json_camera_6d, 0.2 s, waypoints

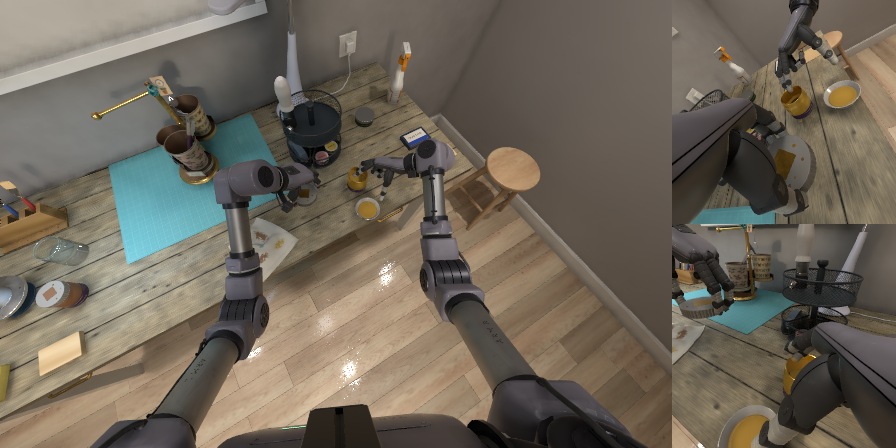R 111 -129 746, -45 61 65, -67 -72 21, 96, tips 15 -12 123, 26 106 124, 5 106 125, -11 40 66, -27 38 60. L -94 -89 683, 0 36 93, -67 69 -27, 67, tips 15 -6 124, 24 -87 125, 5 -89 125, -12 -43 56, -28 -40 51. Base. Camera 754, 0 -36 -93
{"right": {"position": [0.111, -0.129, 0.746], "rotation": [-0.593, 0.338, -0.731, -0.666, -0.716, 0.210], "gripper": 0.096, "thumb": [0.015, -0.012, 0.123], "index": [0.026, 0.106, 0.124], "middle": [0.005, 0.106, 0.125], "ring": [-0.011, 0.040, 0.066], "little": [-0.027, 0.038, 0.060]}, "left": {"position": [-0.094, -0.089, 0.683], "rotation": [0.742, 0.625, -0.244, -0.671, 0.691, -0.270], "gripper": 0.067, "thumb": [0.015, -0.006, 0.124], "index": [0.024, -0.087, 0.125], "middle": [0.005, -0.089, 0.125], "ring": [-0.012, -0.043, 0.056], "little": [-0.028, -0.040, 0.051]}, "base": [0.000, 0.000, 0.000]}

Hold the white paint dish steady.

{"right": {"position": [0.113, -0.105, 0.740], "rotation": [-0.561, 0.459, -0.688, -0.756, -0.623, 0.201], "gripper": 0.096, "thumb": [0.015, -0.012, 0.123], "index": [0.025, 0.106, 0.124], "middle": [0.005, 0.106, 0.125], "ring": [-0.012, 0.040, 0.065], "little": [-0.027, 0.038, 0.060]}, "left": {"position": [-0.094, -0.089, 0.683], "rotation": [0.742, 0.625, -0.244, -0.671, 0.691, -0.270], "gripper": 0.052, "thumb": [0.016, -0.025, 0.123], "index": [0.024, -0.078, 0.125], "middle": [0.005, -0.078, 0.124], "ring": [-0.012, -0.043, 0.056], "little": [-0.028, -0.040, 0.051]}, "base": [0.000, 0.000, 0.000]}
